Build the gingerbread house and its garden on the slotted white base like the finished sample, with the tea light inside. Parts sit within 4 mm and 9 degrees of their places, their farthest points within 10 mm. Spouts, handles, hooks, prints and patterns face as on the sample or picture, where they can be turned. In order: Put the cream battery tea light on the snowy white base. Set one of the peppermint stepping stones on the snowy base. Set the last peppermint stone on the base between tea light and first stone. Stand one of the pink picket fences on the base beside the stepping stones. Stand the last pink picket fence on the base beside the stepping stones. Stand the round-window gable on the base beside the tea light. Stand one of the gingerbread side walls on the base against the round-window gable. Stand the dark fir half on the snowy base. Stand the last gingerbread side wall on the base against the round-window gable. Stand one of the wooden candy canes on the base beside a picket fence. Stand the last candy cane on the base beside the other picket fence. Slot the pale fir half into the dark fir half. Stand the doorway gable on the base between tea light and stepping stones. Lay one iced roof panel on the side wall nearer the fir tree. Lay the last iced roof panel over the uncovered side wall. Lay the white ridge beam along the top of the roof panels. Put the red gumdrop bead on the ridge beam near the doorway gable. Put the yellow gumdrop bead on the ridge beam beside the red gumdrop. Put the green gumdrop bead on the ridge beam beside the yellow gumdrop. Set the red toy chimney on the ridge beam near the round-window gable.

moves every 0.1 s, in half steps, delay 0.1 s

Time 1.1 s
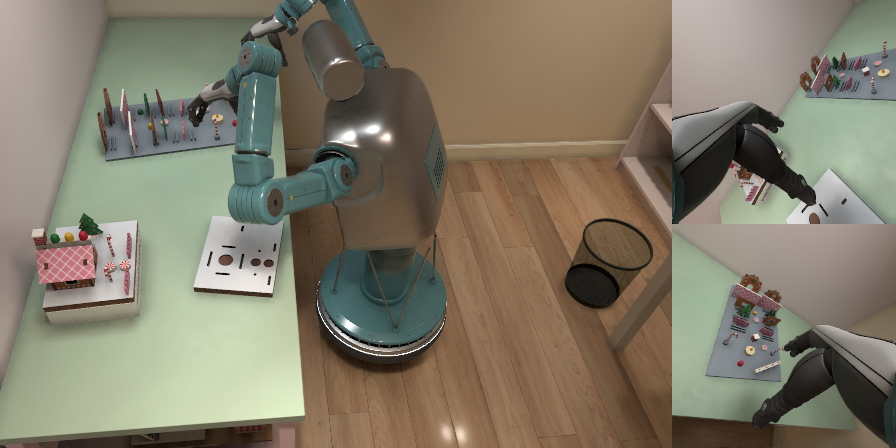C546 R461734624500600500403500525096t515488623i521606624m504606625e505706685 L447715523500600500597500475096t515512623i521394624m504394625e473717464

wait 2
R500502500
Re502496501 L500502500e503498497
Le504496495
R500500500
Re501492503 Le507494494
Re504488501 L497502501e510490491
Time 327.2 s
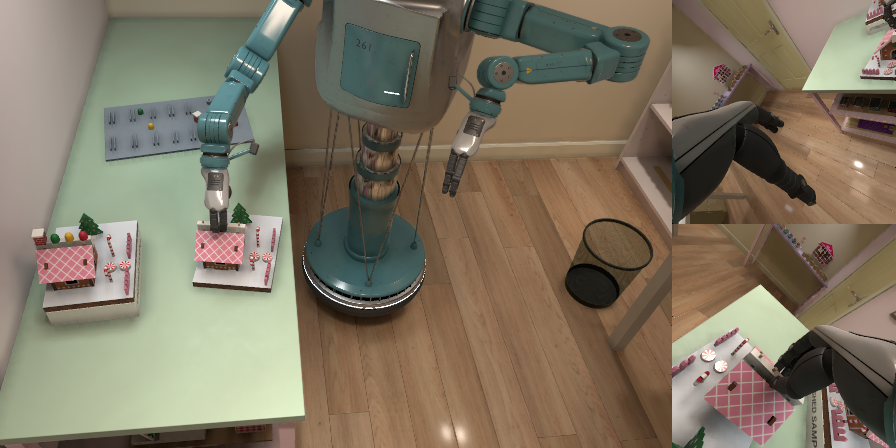C546 R448760487498600499502499400006t515534624i521556625m504555626e454718582 L577715491500600500539500592096t515512623i521394624m504394625e658663532

R499504502501500503500
R500504500
Rm500493497
hold
hold
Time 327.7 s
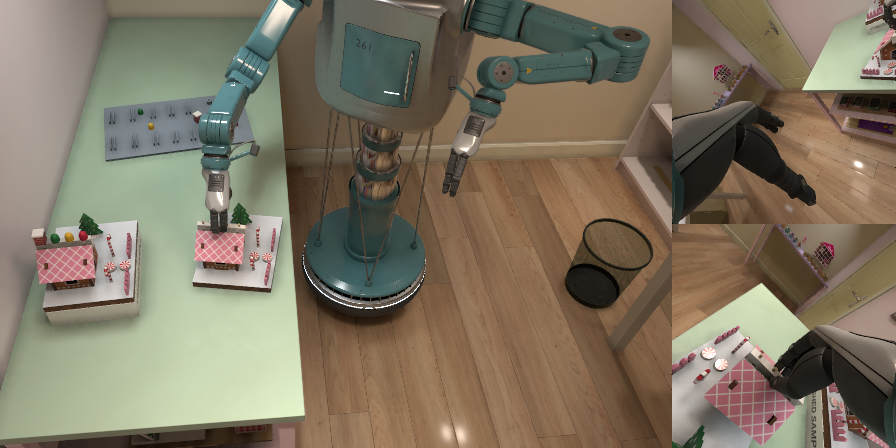C546 R448760487496600499503499400006t515534624i521556625m504555626e454718582 L577715491500600500539500592096t515512623i521394624m504394625e658663532

Rt500506498i500497499m500497498
Rt500501500i500501500m501500500
Rt500499500m500501500
Rt500499500i500502500m500502500
Rt500498500i500502500m500502500
Rt500497500i500503500m500503500
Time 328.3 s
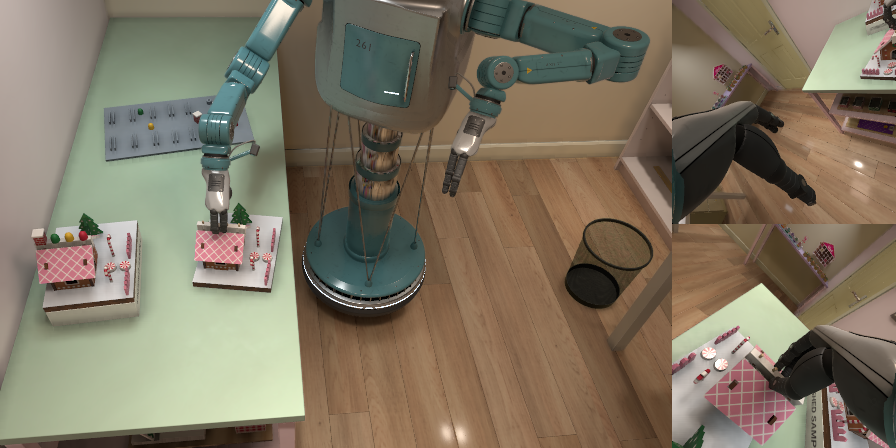C546 R448760487496600499503499400010t515532624i521558625m504557626e454718582 L577715491500600500539500592096t515512623i521394624m504394625e658663532

Rt500492500i500511500m500511500
Rt500494500i500512500
Rt500497500i500512500
Ri500502500m500502500
Ri500498500
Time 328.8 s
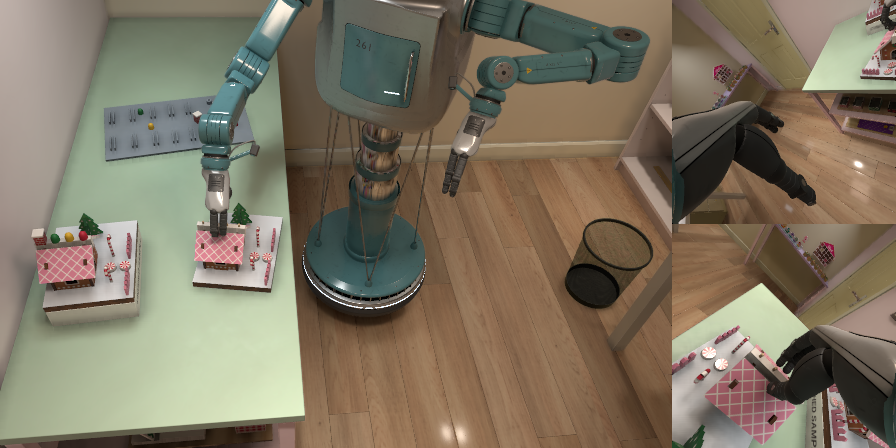C546 R448760487496600499503499400028t515526624i521569625m504568626e454718582 L577715491500600500539500592096t515512623i521394624m504394625e658663532

hold
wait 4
Rt500499500i500502501
Rt500491502i501511503m500506501
Rt499478502i502523502m501519502
Rt500469500i502532499m502529501
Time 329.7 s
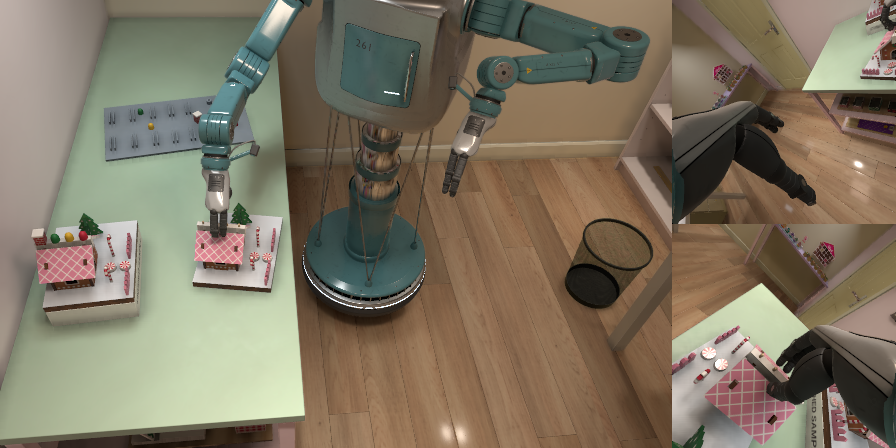C546 R448760487496600499503499400031t515524625i521571627m504569626e454718582 L577715491500600500539500592096t515512623i521394624m504394625e658663532

Rt500471497m502529499
Ri501515496m501521497
hold
hold
hold
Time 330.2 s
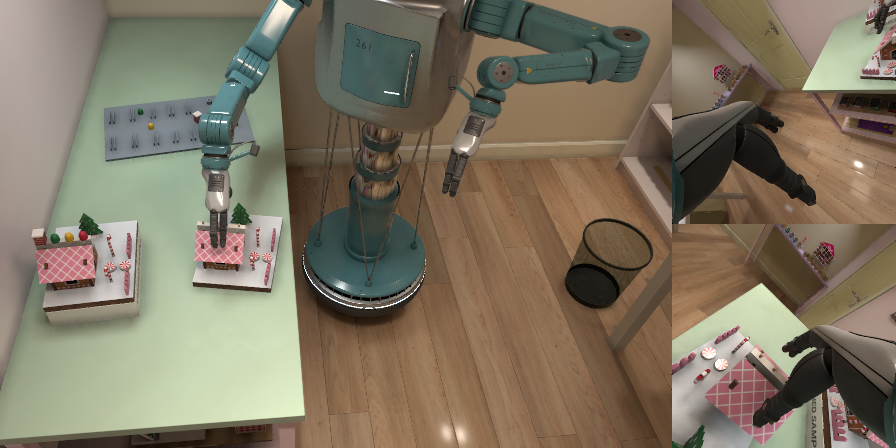C546 R448760487496600499503499400096t515489623i523602626m506605625e454718582 L577715491500600500539500592096t515512623i521394624m504394625e658663532

hold
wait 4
R500484500t500508501i501499500m500495500
R501466503500498500500t500514501i501493500m500490500
R499446514500494500500t500515501i500492500m500487501
R497440535501488498500t500512500i500494499m500487500
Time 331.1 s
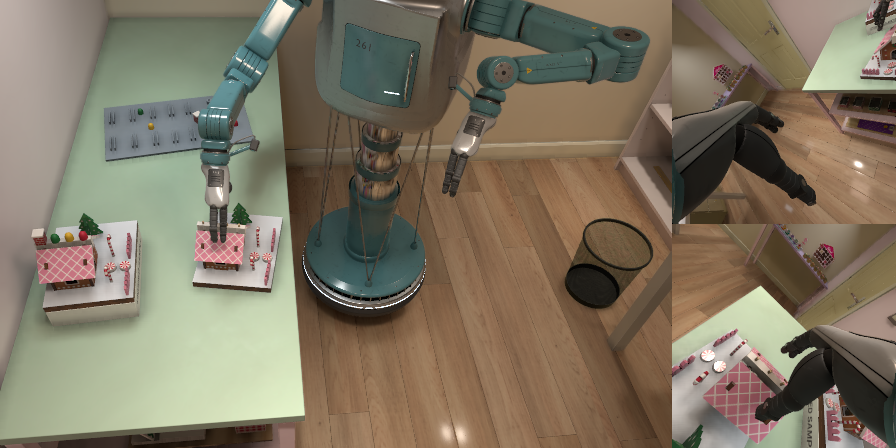C546 R448756487496600499504499400084t515498624i524596627m506599625e453717582 L577715491500600500539500592096t515512623i521394624m504394625e658663532

R492458564501476498500t500512500i500493499m500488500
R491486589501466498500t500513500i500491499m500488500
R489508603503462499500t500513500i500490500m500488500
R489518605503462499500t500511500i500488500m500488500
R489522603503462499500t500509500i500488500m500488500
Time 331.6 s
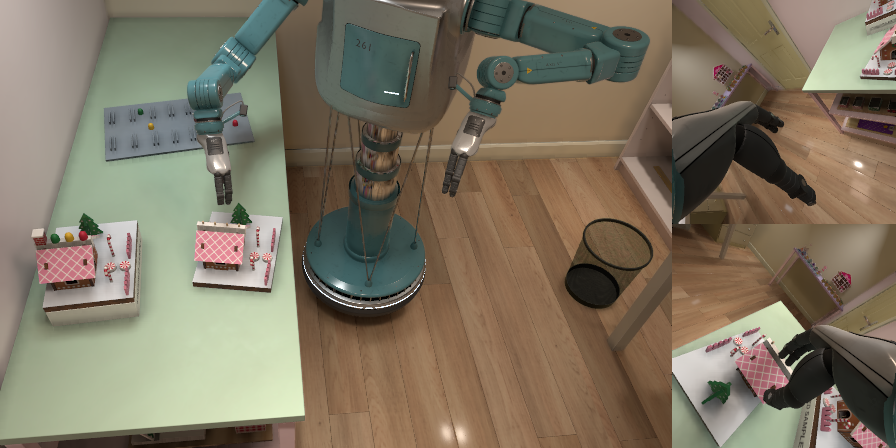C546 R446750507497600499529500404049t515517624i524583625m506580625e443720597 L577715491500600500539500592096t515512623i521394624m504394625e658663532

R489522603501462498500t500502500i500488500m500495500
R489522603501462498500t500502500i500495500m500495500
R489524603503462499500t500499500i500499500m500499500
R489524603503462499500t500505499i500499499m500496499
R489522603503462499500t500502500i500498500m501498500
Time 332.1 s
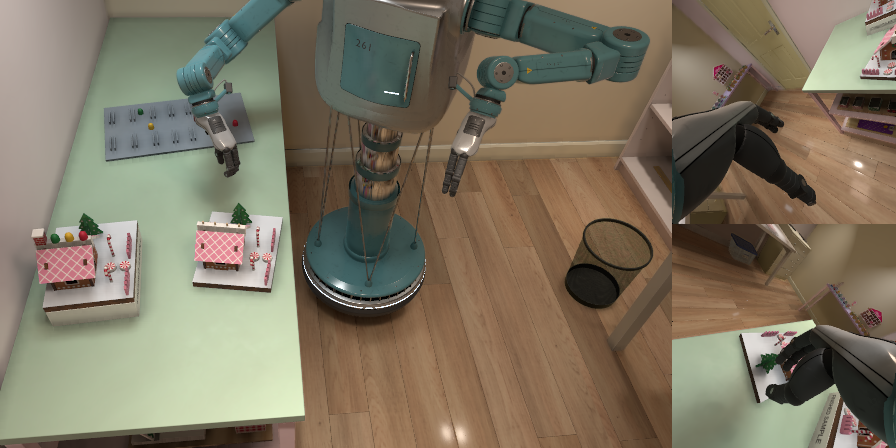C546 R444755532498600498557500418033t515522625i524571626m506570625e435721620 L577715491500600500539500592096t515512623i521394624m504394625e658663532

R489522605503462499500t500502500i500498500
R489522605503462499500t501505499i500496500m500497500e490478575
R489522603503464499500t501500500i500499500m500501500
R490522601503464499500t500499500m500501500
R488522601503462499500
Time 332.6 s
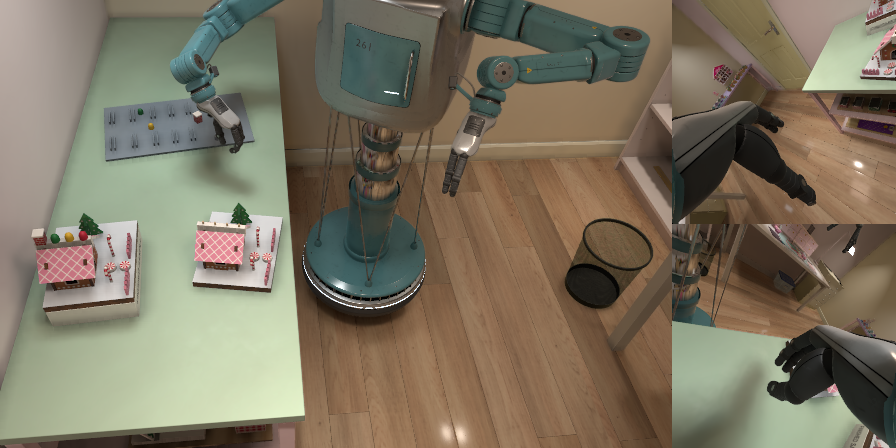C546 R442761562499600499583500444026t516527624i524568625m506568625e432715641 L577715491500600500539500592096t515512623i521394624m504394625e658662532

R488522603501462498500
R489522603503462499500
R492522602502462501500
R490522601502462501500
R490522601503462499500
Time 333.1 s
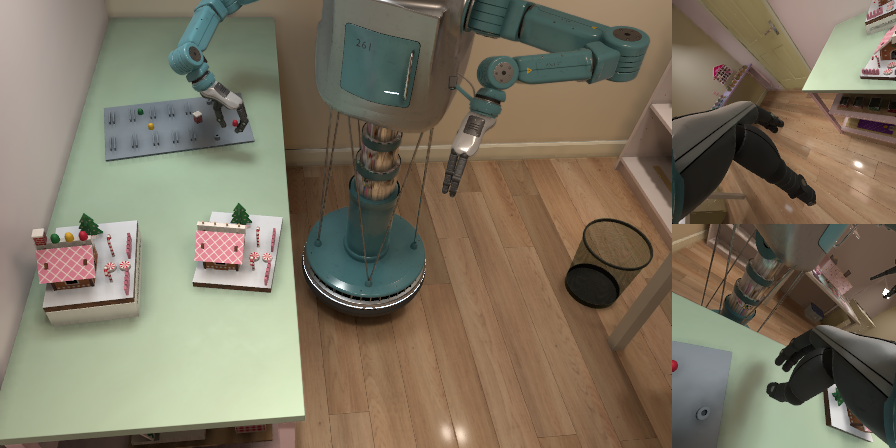C546 R439766589499600499597500476028t515525624i524568625m507569625e431705657 L577715491500600500539500592096t515512623i521394624m504394625e658662532

R490522601503464499500
R491522600502464501500
R490526591502466501500
R492530576503472499500
R494532549502482501500
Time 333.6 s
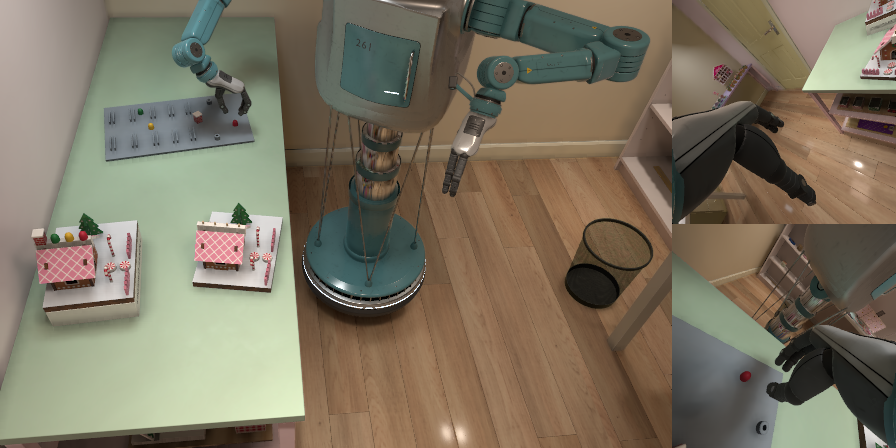C546 R437773615500600500600500508028t515525624i524568625m507569625e434698669 L577715491500600500539500592096t515512623i521394624m504394625e658662532

R498530523
R500518506502498501500
R500506500
hold
R500500500500500500500
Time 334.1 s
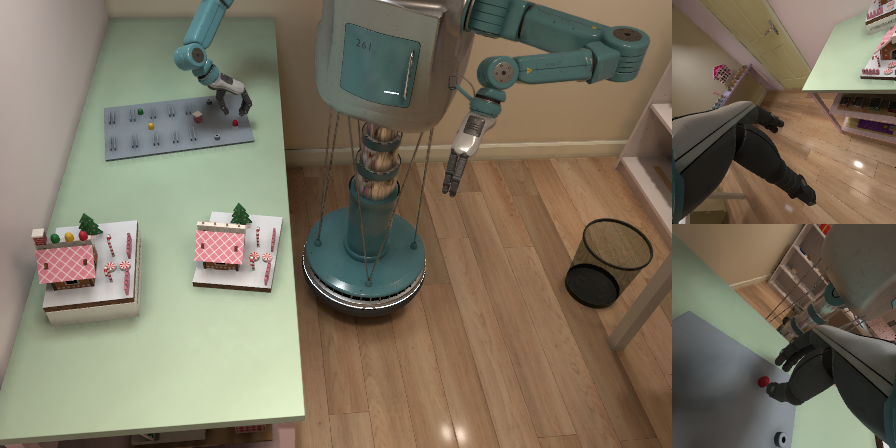C546 R437778620500600501599500514028t515525624i524568625m507569625e435698670 L577715491500600500539500592096t515512623i521394624m504394625e658662532

hold
R502506501
R503516499
R503528499498500499500
R500538500
R500540500
R500532500
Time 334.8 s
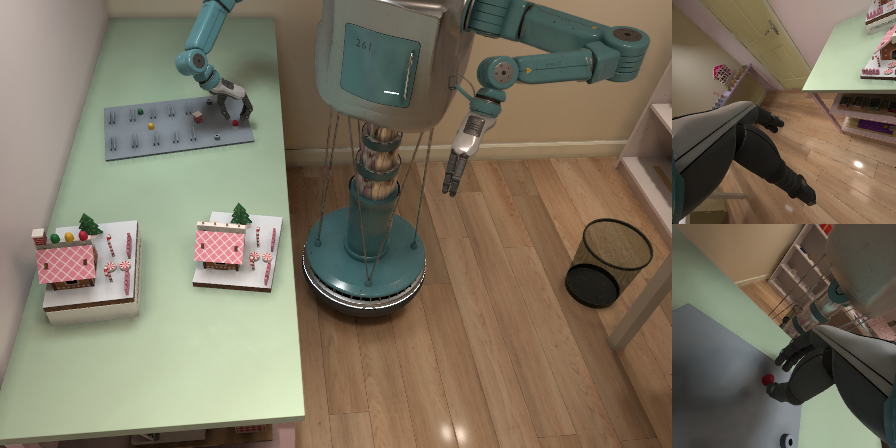C546 R437783620501600500599500514028t515525624i524568625m507569625e435701669 L577715491500600500539500592096t515512623i521394624m504394625e658662532

R500520500
R500508500
hold
hold
Rt500505500i500495500m500494500
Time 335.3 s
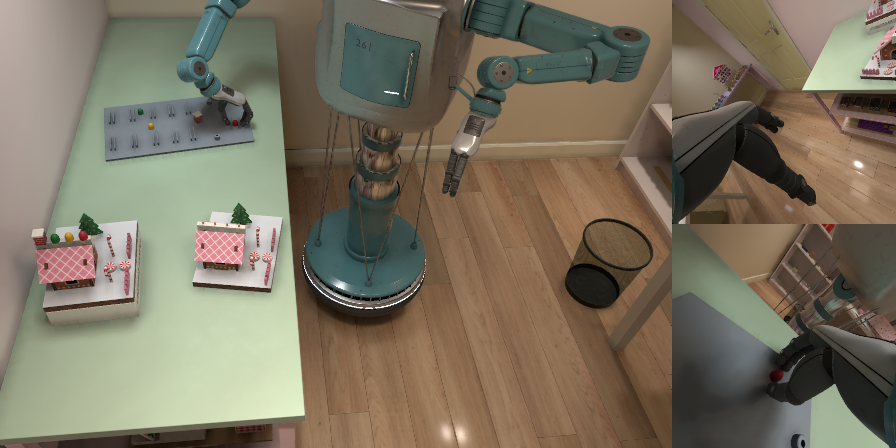C546 R437788620500600500599500514029t515525624i524568625m507569625e436704668 L577715491500600500539500592096t515512623i521394624m504394625e658662532

Rt500510500i500490500m500490500
Rt500504499i500498499m500498499
Rt500509498i499496499m500497499
Rt501512497i499495498m499495498
hold
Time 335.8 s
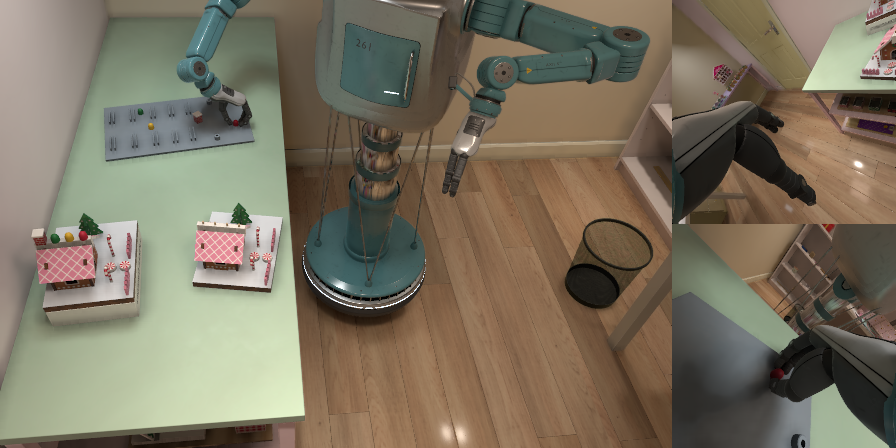C546 R437788620500600500599500514016t515532623i524563625m507563625e436704668 L577715491500600500539500592096t515512623i521394624m504394625e658662532

Rt501507498
Ri499495499m500497499
hold
Ri499494499
Rt500507498
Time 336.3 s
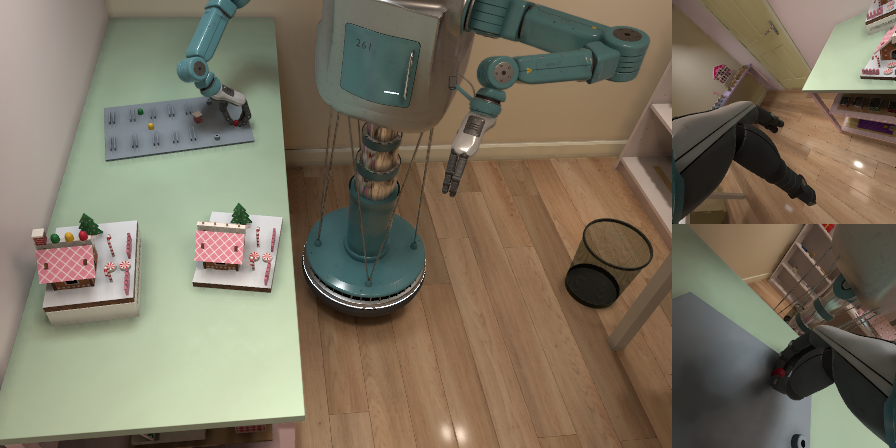C546 R437788620500600500599500514009t516536623i523561625m506559624e436704668 L577715491500600500539500592096t515512623i521394624m504394625e658662532

hold
hold
R500484500
R500470500
R500464500
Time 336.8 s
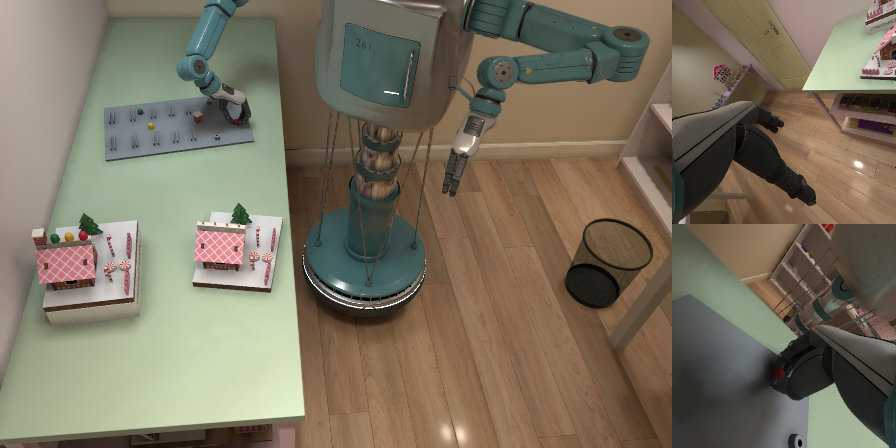C546 R437786619500600500599500514009t515536623i524560625m506559624e436703668 L577715491500600500539500592096t515512623i521394624m504394625e658662532

R500468500
R500480500
hold
hold
hold
R501498486500504500500
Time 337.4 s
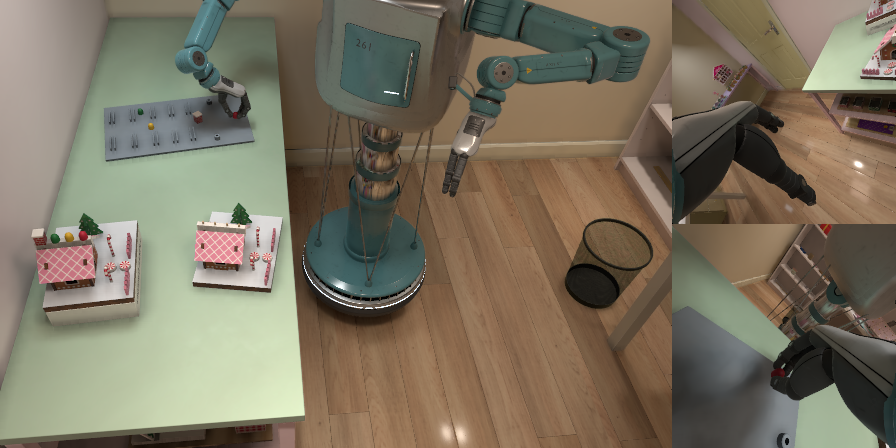C546 R437780620500600500599500514009t515536623i523560625m506559624e435699670 L577715491500600500539500592096t515512623i521394624m504394625e658662532

R504492467500510500500
R509486443500516500500
R514482426499522497500
R516480410499528497500
R515478401499530497500
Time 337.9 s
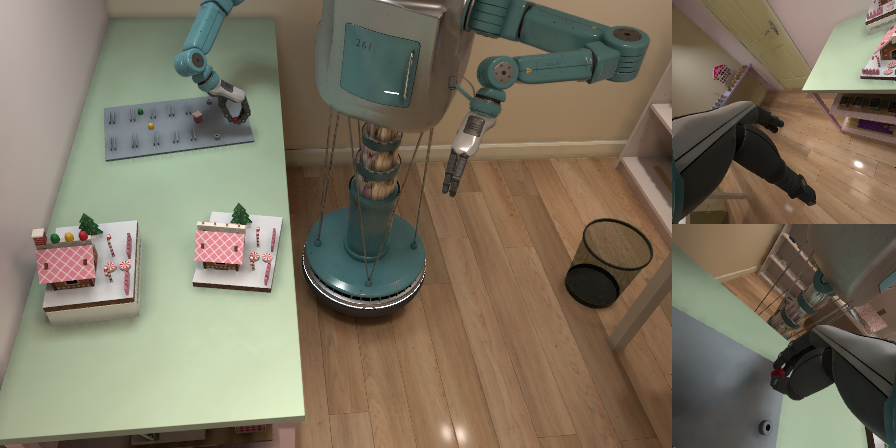C546 R439778609501600500600499503009t515536623i524560625m506559624e434703665 L577715491500600500539500592096t515512623i521394624m504394625e658662532

R517476397499530497500
R517474397499530497500
R517474397497532497500
R517476397497532497500
R517476397500530496500
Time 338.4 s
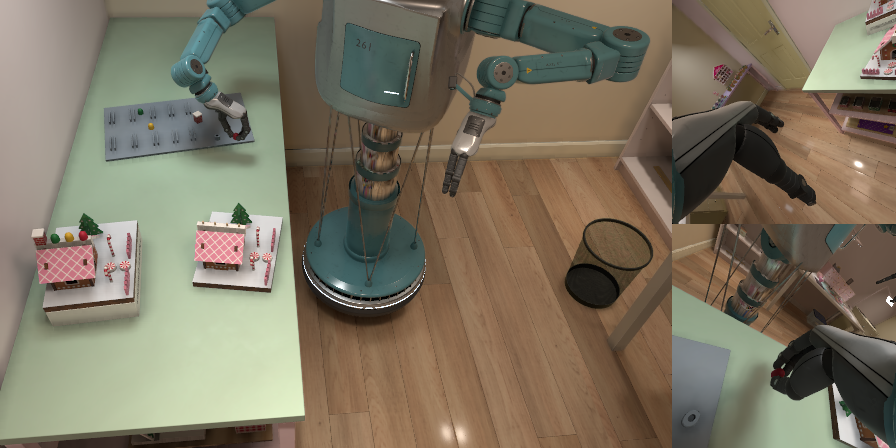C546 R443771582503600499597497475009t515536623i523560625m506559624e433712652 L577715491500600500539500592096t515512623i521394624m504394625e658662532

R517476397500530496500
R517476397497530497500
R517476397496532499500
R517474397499532497500t501508498i499494498m500498500
R517474397499530497500
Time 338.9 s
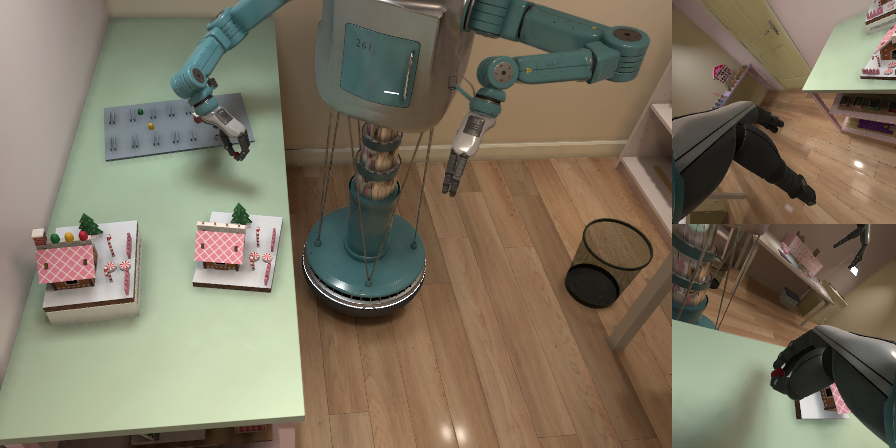C546 R447765557505600497588494452009t515536623i523560625m506559624e435720634 L577715491500600500539500592096t515512623i521394624m504394625e658662532

R517474397499530497500
R517476397499530497500i499493498m500497499
R516476399499532497500
R519476398496532499500
R519476398496530499500
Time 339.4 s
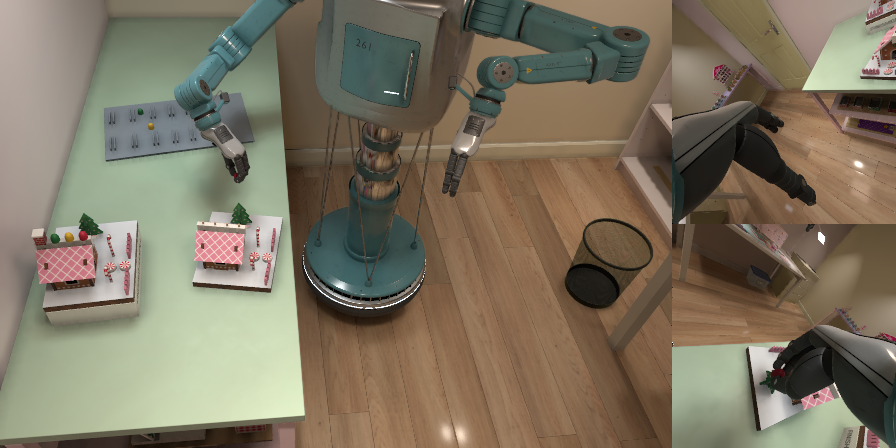C546 R451758526507600495568492427009t515536623i524560625m506560625e439723613 L577715491500600500539500592096t515512623i521394624m504394625e658662532

R516474399499530497500
R516476399499530497500
R517478401498530499500
R514486409498528499500
R514496422498524499500
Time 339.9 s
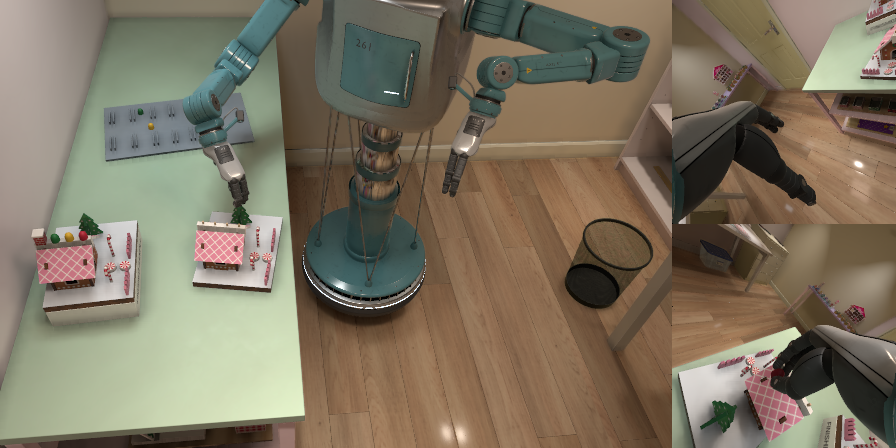C546 R456752499507599493546490412009t515536623i524560625m506559625e447720592 L577715491500600500539500592096t515512623i521394624m504394625e658662532

R507510449498516499500
R503520475498508499500
R500518494t502507498i499495498
Rt502505499m501499500
hold
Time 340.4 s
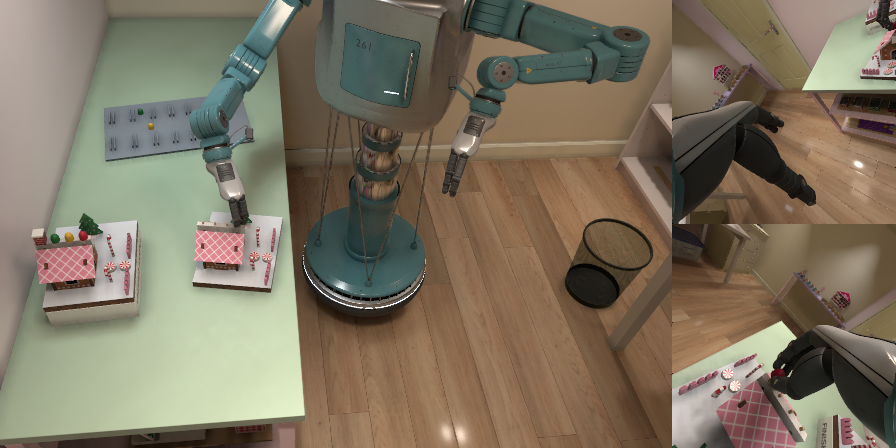C546 R458753487507599491534489407009t515536623i524560625m506559625e452717583 L577715491500600500539500592096t515512623i521394624m504394625e658662532

hold
R499502502502500505500t501506498i499496499
R499504504505500509500
R499506502
R500506500504500501500
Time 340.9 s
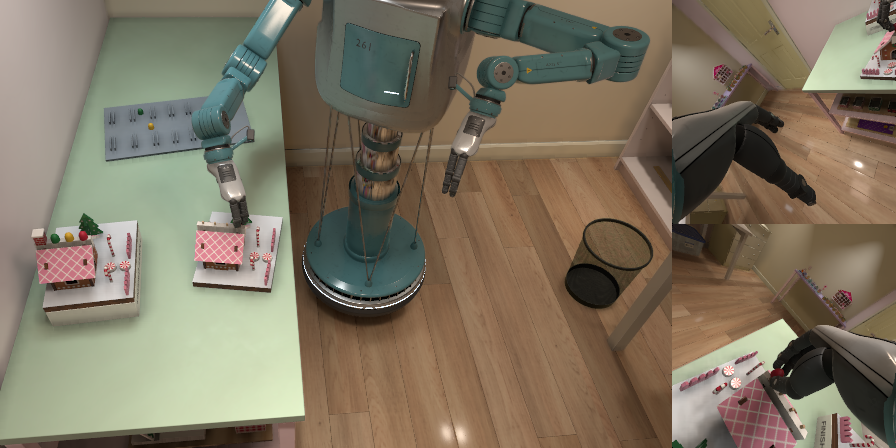C546 R458754487504600492534491406010t516535624i524560625m507560625e452717583 L577715491500600500539500592096t515512623i521394624m504394625e658662532

R500506500502500501500
R500506500
R500506500
R500506500
hold
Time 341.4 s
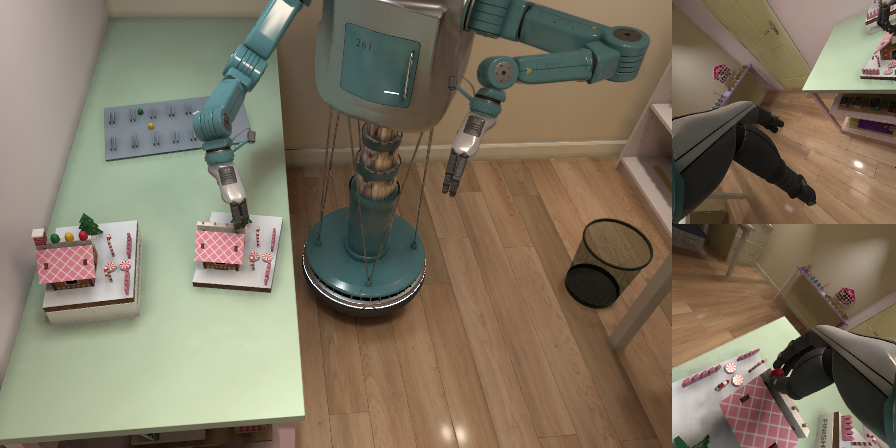C546 R457756487503600494534493406010t516535623i524560625m507560625e453717583 L577715491500600500539500592096t515512623i521394624m504394625e658662532

hold
hold
R499502502491500501500
R499506504485502500500
R499508504487502499500
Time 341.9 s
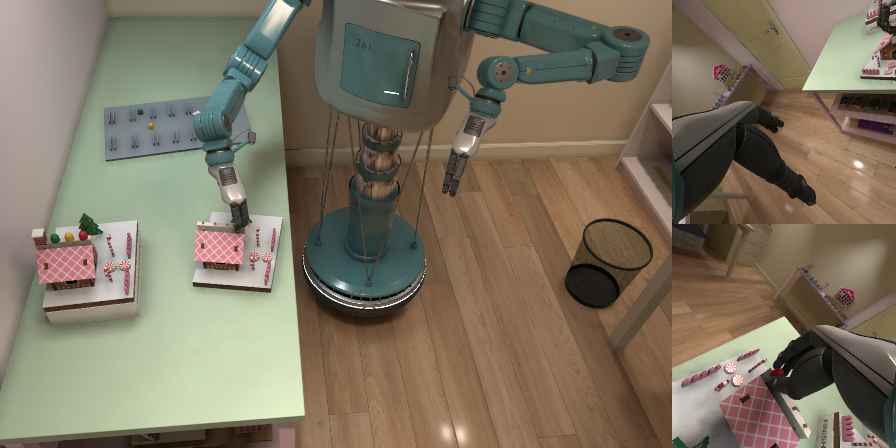C546 R458756487503600493534492406010t516535623i524560625m507560625e453718584 L577715491500600500539500592096t515512623i521394624m504394625e658662532

R500506500
hold
R500502500
hold
hold
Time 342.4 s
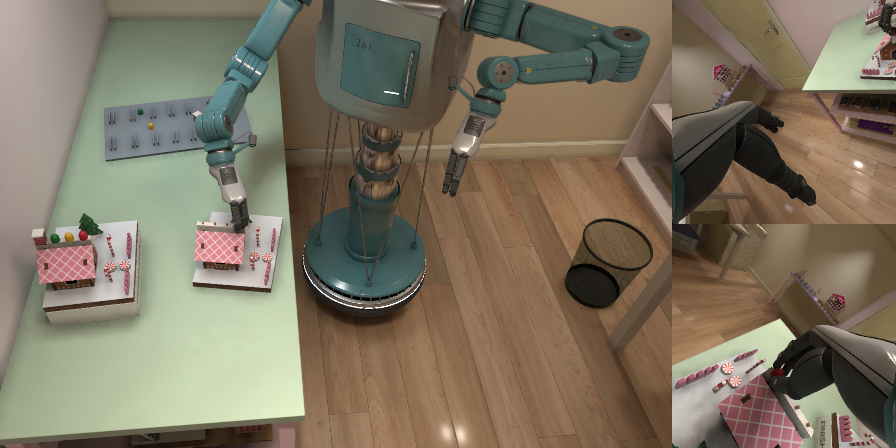C546 R457757488503599486534486407010t516535623i524560625m507560625e453720586 L577715491500600500539500592096t515512623i521394624m504394625e658662532

hold
Rt501504499i499496499
Rt500501500i500499500m500499500
Rt500499500i500501500m500501500
Rt500499500i500501500m500502500
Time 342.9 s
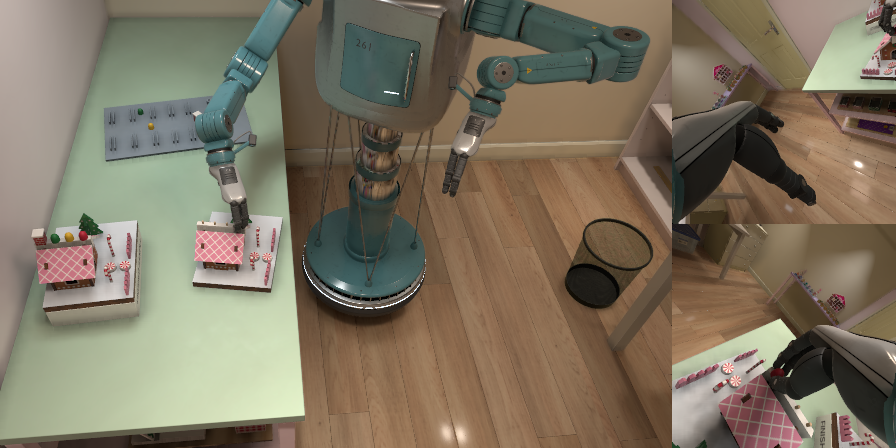C546 R457758488503599486534486407010t516535624i524560625m507560625e453720587 L577715491500600500539500592096t515512623i521394624m504394625e658662532

Rt500498500i500502500m500502500
Rt500497500i500502500m500503500
Rt500494500i500506500m500507500
Rt500493501i500506500
hold
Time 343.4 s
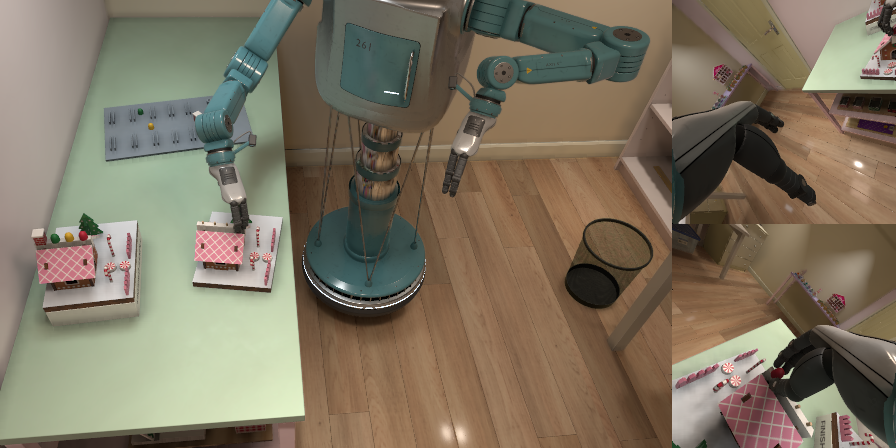C546 R457758488503599486534486407018t515531624i524564626m507564625e453720587 L577715491500600500539500592096t515512623i521394624m504394625e658662532

hold
Rt500498500
hold
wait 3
R498482499
R496466505500502500500
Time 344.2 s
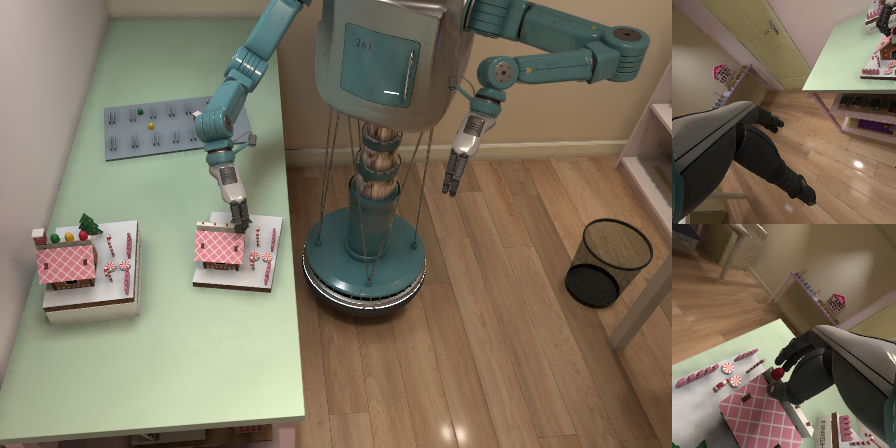C546 R457757488503599486534486407028t515525624i524569626m507569626e453720587 L577715491500600500539500592096t515512623i521394624m504394625e658662532

R481462527500508500500
R464470553502512501500
R451486571503516499500e471522564
R443502581503518499500
R440514588504520500500
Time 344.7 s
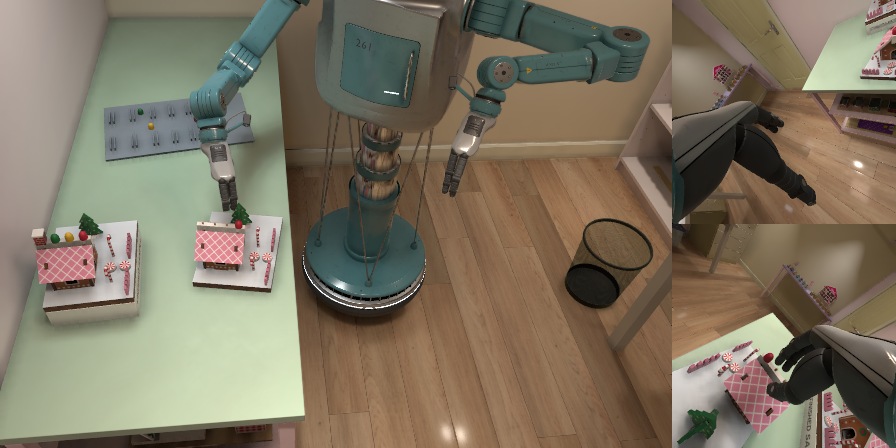C546 R449750499502599486524486404028t515525624i524569626m507569626e447722595 L577715491500600500539500592096t515512623i521394624m504394625e658662532

R438516592504522500500
R436518591503522497500
R436520591503520497500
R436520591504520500500
R436520591504522500500
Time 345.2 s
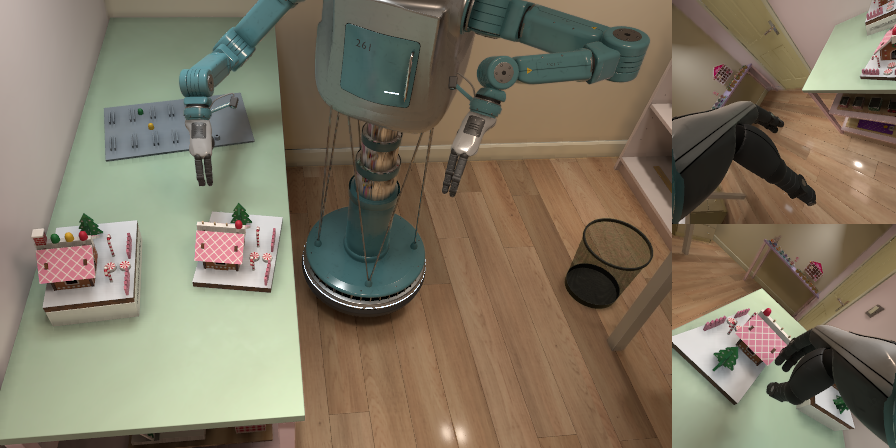C546 R433755524501599489505489401028t515525624i524569626m507569626e440726619 L577715491500600500539500592096t515512623i521394624m504394625e658663532

R436520591504522500500
R436520591504522500500e498490581
R436518591504522500500e504488577
R438518592504520500500e505486575
R436520591504520500500
